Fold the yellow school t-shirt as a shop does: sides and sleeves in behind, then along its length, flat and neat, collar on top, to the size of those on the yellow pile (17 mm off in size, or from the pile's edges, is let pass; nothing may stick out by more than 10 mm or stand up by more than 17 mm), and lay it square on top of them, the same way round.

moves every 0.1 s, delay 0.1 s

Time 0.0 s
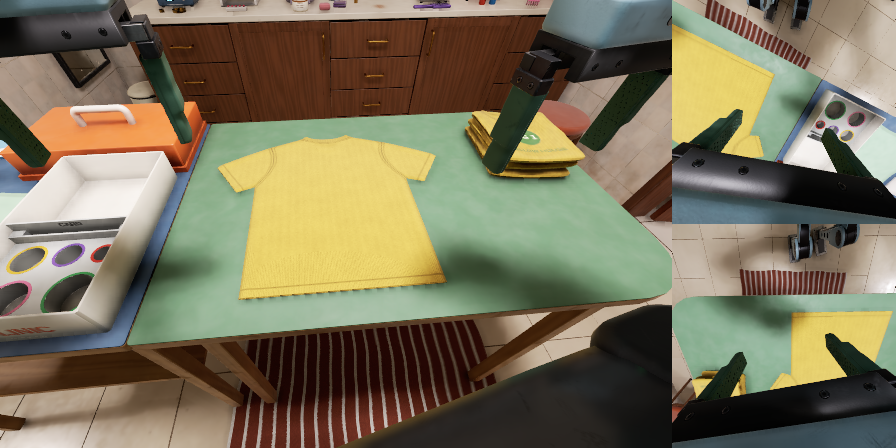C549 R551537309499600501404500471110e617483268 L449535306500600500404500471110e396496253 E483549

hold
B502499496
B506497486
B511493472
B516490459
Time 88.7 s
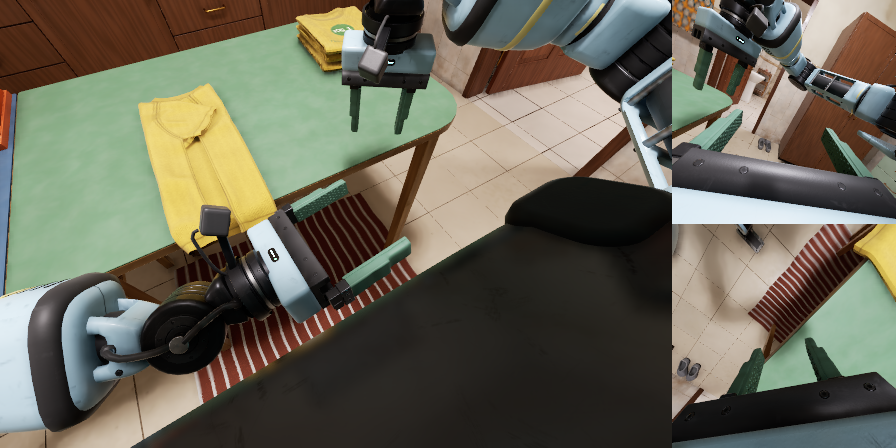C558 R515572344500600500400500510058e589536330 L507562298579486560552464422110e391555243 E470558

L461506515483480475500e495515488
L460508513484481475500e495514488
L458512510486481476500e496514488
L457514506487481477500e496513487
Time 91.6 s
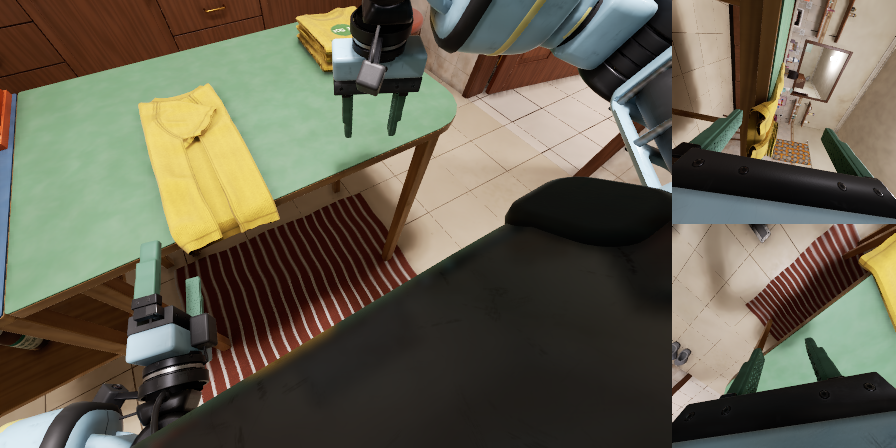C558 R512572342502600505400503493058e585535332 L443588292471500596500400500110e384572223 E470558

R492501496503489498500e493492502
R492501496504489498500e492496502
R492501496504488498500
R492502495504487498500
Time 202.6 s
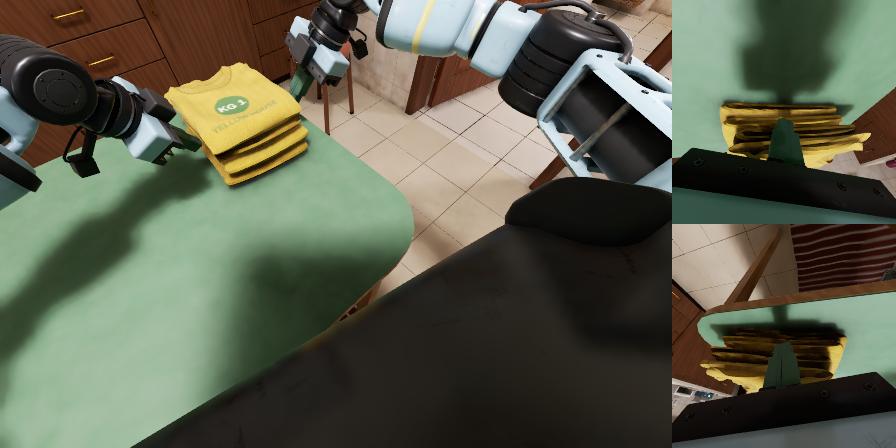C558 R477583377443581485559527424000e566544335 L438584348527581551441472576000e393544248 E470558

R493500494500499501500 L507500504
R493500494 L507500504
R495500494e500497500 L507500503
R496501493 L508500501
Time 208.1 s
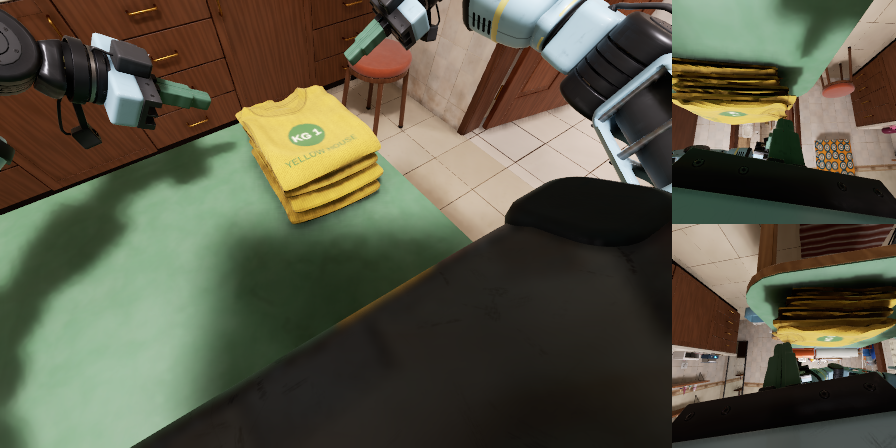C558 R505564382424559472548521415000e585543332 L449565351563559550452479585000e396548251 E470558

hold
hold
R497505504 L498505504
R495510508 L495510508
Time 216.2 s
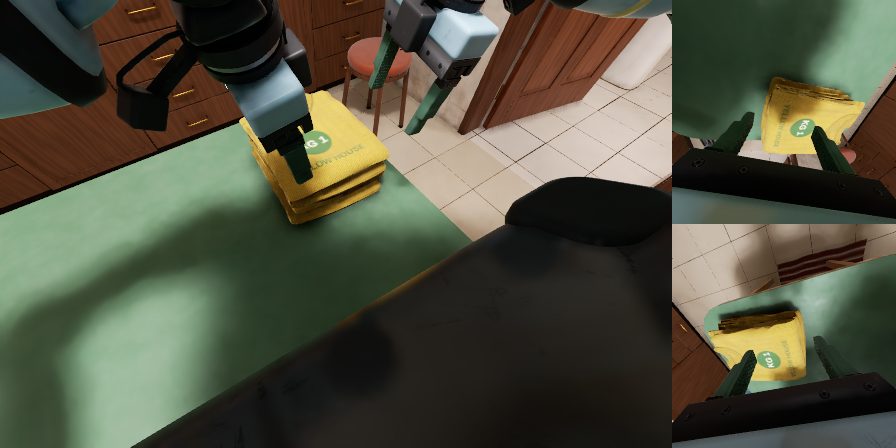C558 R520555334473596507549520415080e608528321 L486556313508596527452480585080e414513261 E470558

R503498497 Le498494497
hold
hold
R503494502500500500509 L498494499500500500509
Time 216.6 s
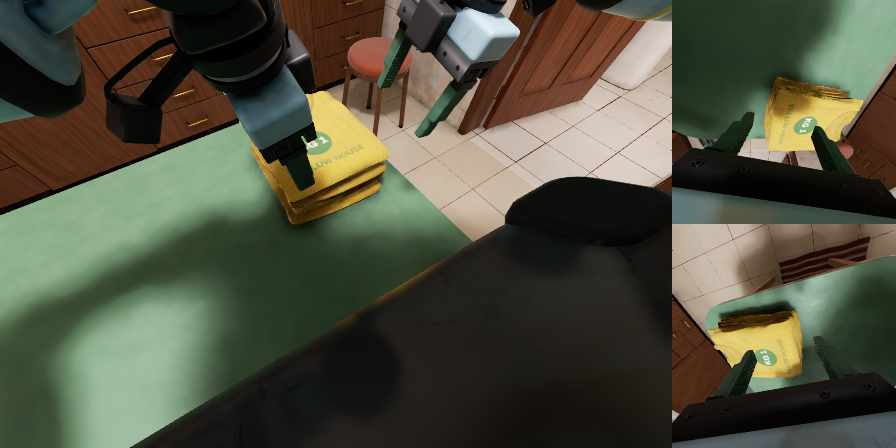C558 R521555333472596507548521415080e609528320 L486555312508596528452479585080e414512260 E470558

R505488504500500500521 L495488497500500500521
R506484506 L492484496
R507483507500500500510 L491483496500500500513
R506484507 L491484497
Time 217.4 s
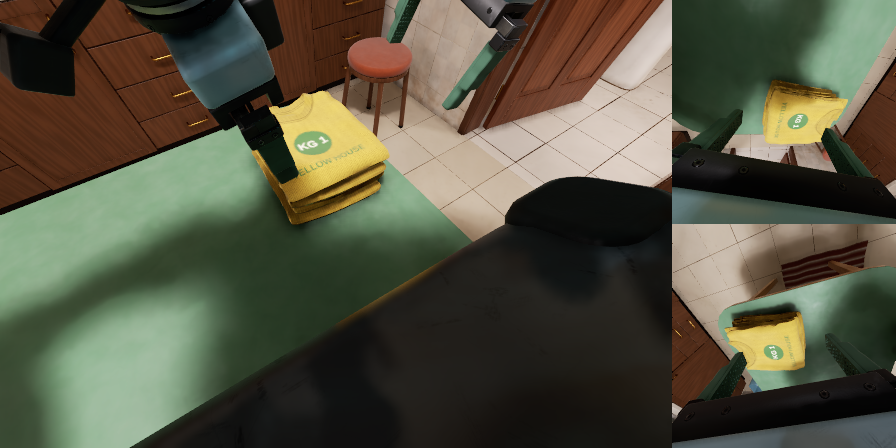C558 R525544337472596507548521415110e609526320 L481545310508596528452479585110e411508257 E470558

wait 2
B499500500
B491500500
B478500500
B464500500
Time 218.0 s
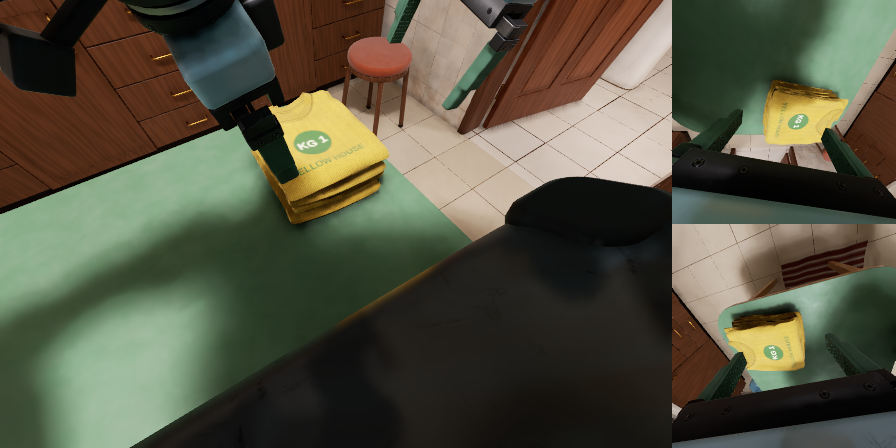C558 R526545337472596507548520415110e611526317 L481546310508596527452480585110e412508254 E470558

B452500501
B445500501
B443500501
B447500500
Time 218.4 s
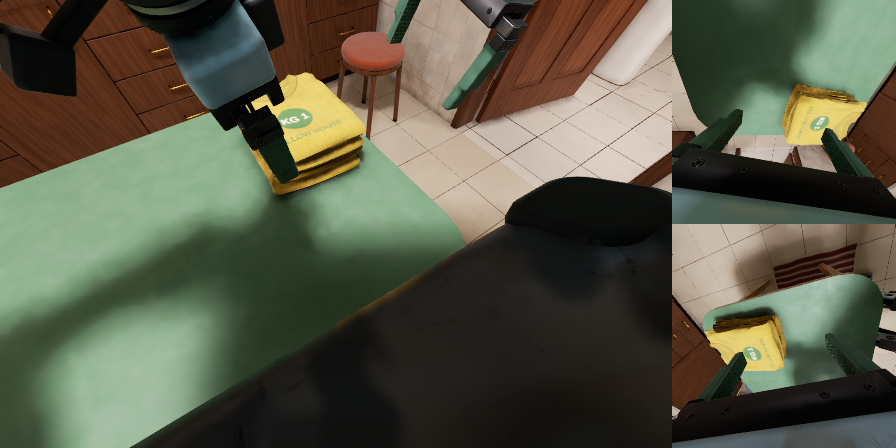C558 R525545337472596507548521415110e611526317 L481546310508596528452479585110e412508254 E470558

B455500500
B467500500
B482500501
hold
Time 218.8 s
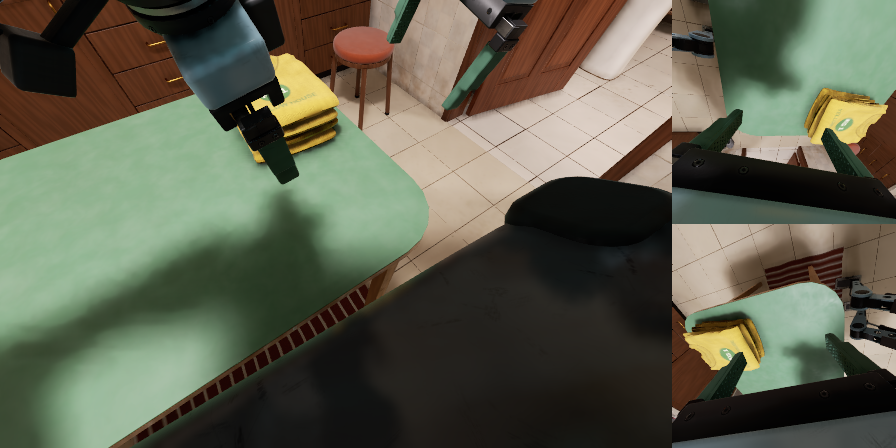C557 R525544337472596508548521415110e609526320 L481545310508596528452479585110e410508257 E470558

hold
hold
hold
hold
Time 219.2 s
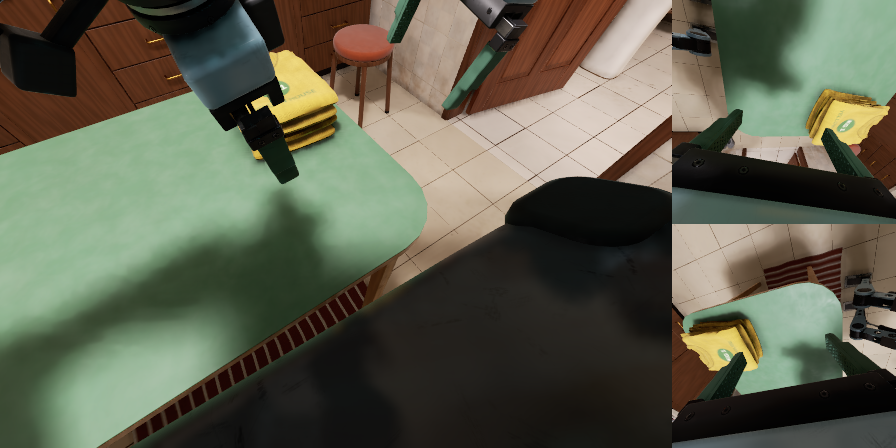C558 R525545337472596507548521415110e609526319 L481546310508596528452479585110e411508256 E470558

hold
hold
hold
hold
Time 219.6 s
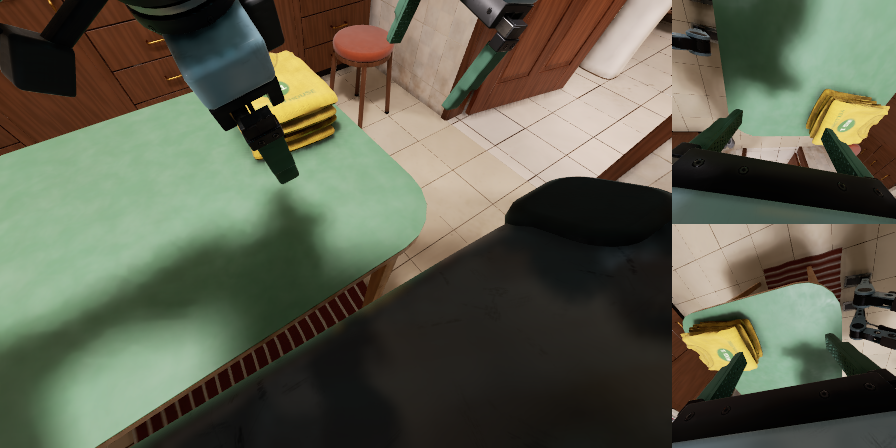C558 R525545337472596507548521415110e609526319 L481546310508596528452479585110e411508257 E470558

hold
hold
hold
hold
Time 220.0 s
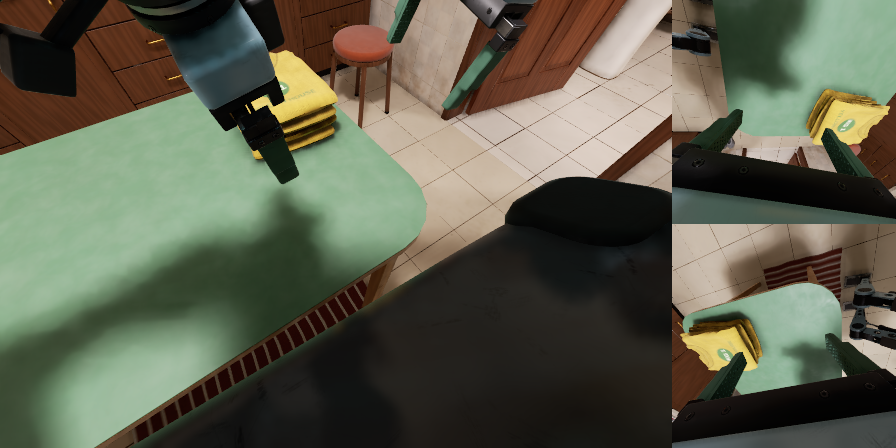C558 R525545337472596507548521415110e609526320 L481546310508596528452479585110e411508257 E470558

hold
hold
hold
hold
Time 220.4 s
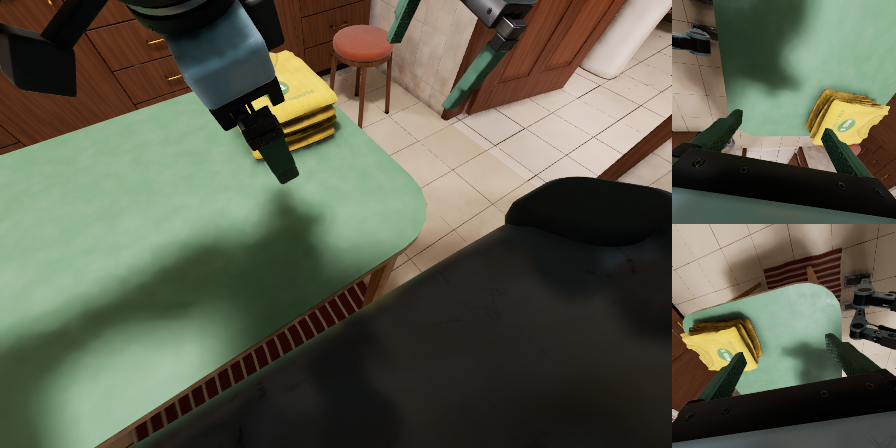C558 R525545337472596507548521415110e609526320 L481546310508596528452479585110e411508257 E470558

done
